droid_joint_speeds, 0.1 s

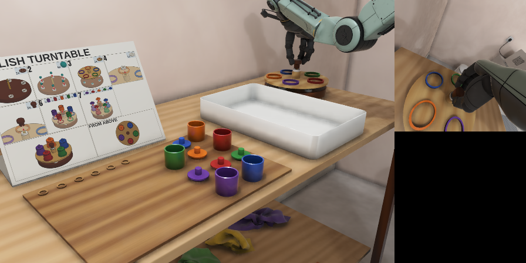R joints 13 42 69 -39 -109 80, 675 -264 932, -1 1 -100, -29 -96 -1, 25, tips 20 33 148, 31 76 150, 8 78 149, -14 52 67. Torso joints 645. Base. Camera -123 1044 1245, 67 -64 -38, -69 -72 -1

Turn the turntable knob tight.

[-0.01, 0.05, -0.11, -0.02, -0.03, 0.14, 0.78, 0.000, 0.000, 0.000, 0.000, 0.000, 0.000, 0.000, 0.000, 0.000, 0.000, 0.000, 0.000, 0.000, 0.000, 0.000, 0.00]
